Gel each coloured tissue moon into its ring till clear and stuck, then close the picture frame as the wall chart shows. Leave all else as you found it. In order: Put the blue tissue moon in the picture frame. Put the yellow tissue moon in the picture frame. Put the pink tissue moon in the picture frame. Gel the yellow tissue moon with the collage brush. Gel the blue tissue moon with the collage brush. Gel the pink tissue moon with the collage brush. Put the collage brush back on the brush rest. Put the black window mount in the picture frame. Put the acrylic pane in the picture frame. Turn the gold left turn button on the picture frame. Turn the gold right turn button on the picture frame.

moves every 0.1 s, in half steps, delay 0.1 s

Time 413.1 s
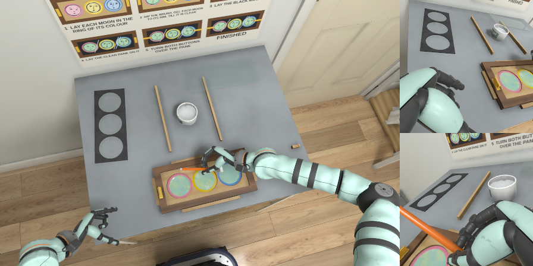C568 R513723309424551459462517591002t511519606i517533595m505533592e616672273 L451713264584554495519461410061t513511603i513411604m505463563e391669177

hold
hold
hold
hold
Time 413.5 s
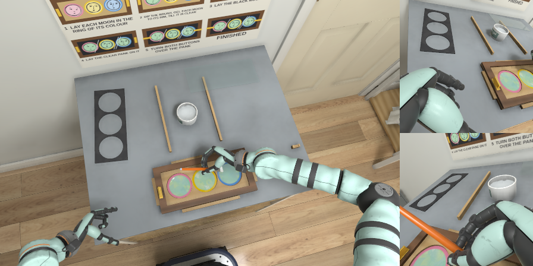C568 R513723309424551459462517591002t511519606i517533595m505533592e616672273 L451713264584554495519461410061t513511603i513411604m505463563e391669177

hold
hold
hold
hold
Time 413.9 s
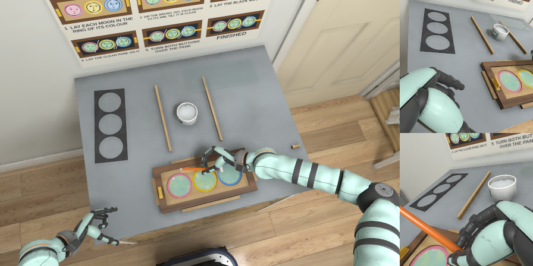C568 R513723309424551459462517591002t511519606i517533595m505533592e616672273 L451713264584554495519461410061t513511603i513411604m505463563e391669177

hold
hold
hold
hold
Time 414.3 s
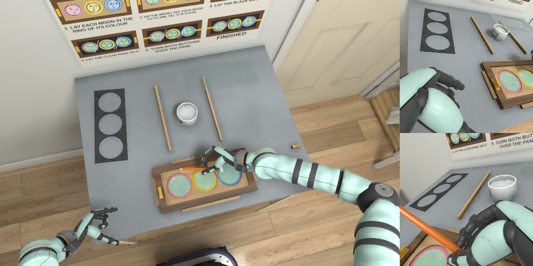C568 R513723309424551459462517591002t511519606i517533595m505533592e616672273 L451713264584554495519461410061t513511603i513411604m505463563e391669177

hold
hold
hold
hold
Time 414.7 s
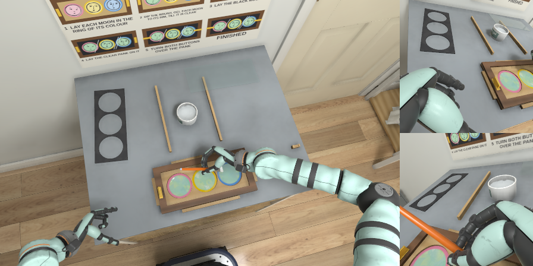C568 R513723309424551459462517591002t511519606i517533595m505533592e616672273 L451713264584554495519461410061t513511603i513411604m505463563e391669177

hold
hold
hold
hold
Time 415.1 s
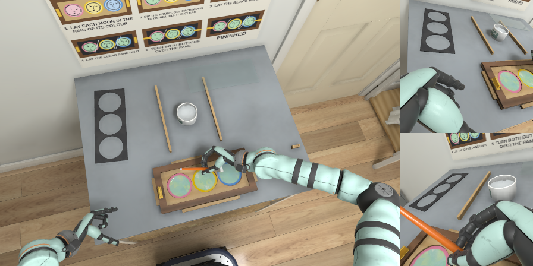C568 R513723309424551459462517591002t511519606i517533595m505533592e616672273 L451713264584554495519461410061t513511603i513411604m505463563e391669177

hold
hold
hold
hold
